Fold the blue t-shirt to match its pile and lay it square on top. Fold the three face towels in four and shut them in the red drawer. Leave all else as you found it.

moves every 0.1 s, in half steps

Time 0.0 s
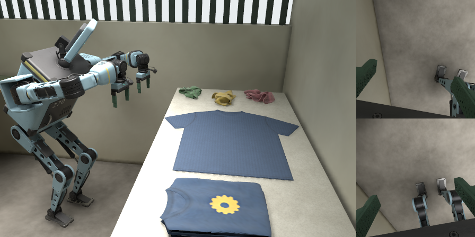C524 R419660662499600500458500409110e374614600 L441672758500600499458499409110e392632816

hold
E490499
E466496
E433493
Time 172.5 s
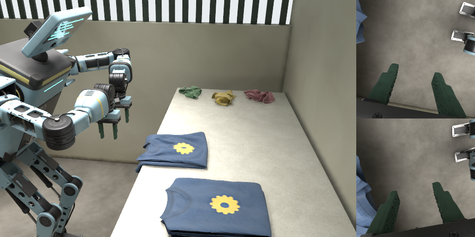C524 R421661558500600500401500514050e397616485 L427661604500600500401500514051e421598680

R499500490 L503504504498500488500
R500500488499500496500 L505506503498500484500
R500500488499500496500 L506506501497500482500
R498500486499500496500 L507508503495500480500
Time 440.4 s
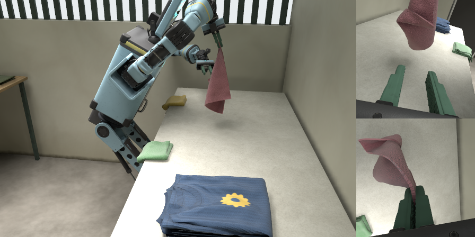C524 R553576640536592488592463488003e501550581 L547628709511524404401500488032e489614818

L489530506490496499500
L492518503
L496506501498500500500
hold
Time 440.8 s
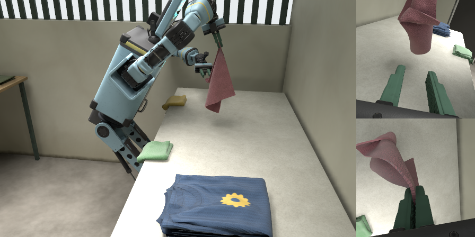C524 R553576640536592488592463488003e501550581 L545631709513521403401500487032e487614819

hold
hold
hold
hold
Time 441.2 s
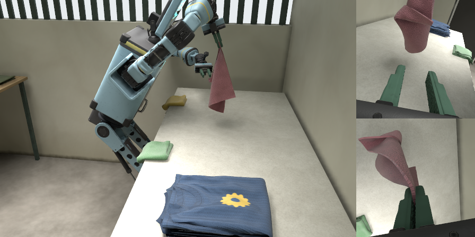C524 R553576640536592488592463488003e501550581 L545631709513521403401500487032e487614819

hold
hold
hold
hold
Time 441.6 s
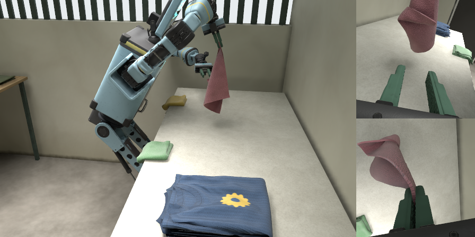C524 R553576640536592488592463488003e501550581 L545631709513521403401500487032e487614819

hold
hold
hold
hold
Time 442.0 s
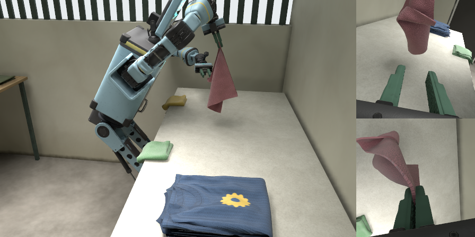C524 R553576640536592488592463488003e501550581 L545631709513521403401500487032e487614819

hold
hold
hold
hold
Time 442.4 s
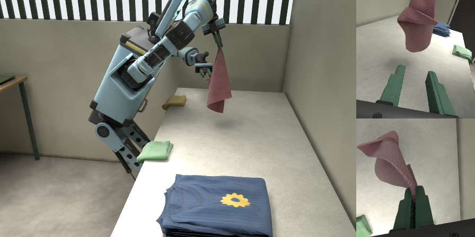C524 R553576640536592488592463488003e501550581 L545631709513521403401500487032e487614819

hold
hold
hold
hold
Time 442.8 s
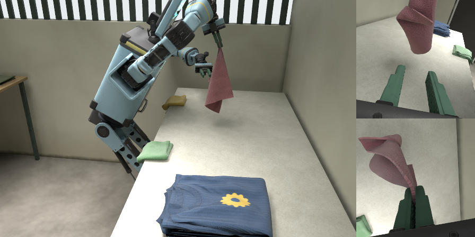C524 R553576640536592488592463488003e501550581 L545631709513521403401500487032e487614819

hold
hold
hold
hold
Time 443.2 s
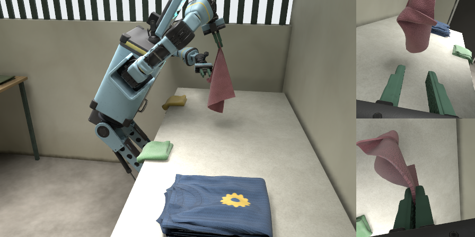C524 R553576640536592488592463488003e501550581 L545631709513521403401500487032e487614819

hold
hold
hold
hold
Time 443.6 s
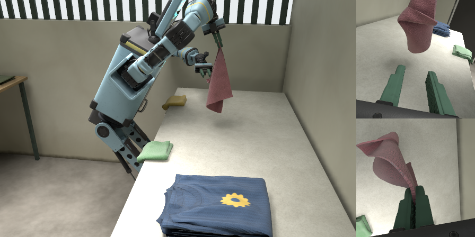C524 R553576640536592488592463488003e501550581 L545631709513521403401500487032e487614819

hold
hold
hold
hold
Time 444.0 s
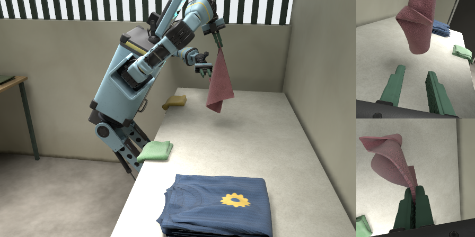C524 R553576640536592488592463488003e501550581 L545631709513521403401500487032e487614819

hold
hold
hold
hold
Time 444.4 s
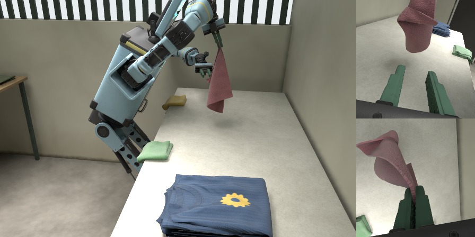C524 R553576640536592488592463488003e501550581 L545631709513521403401500487032e487614819

hold
hold
hold
hold
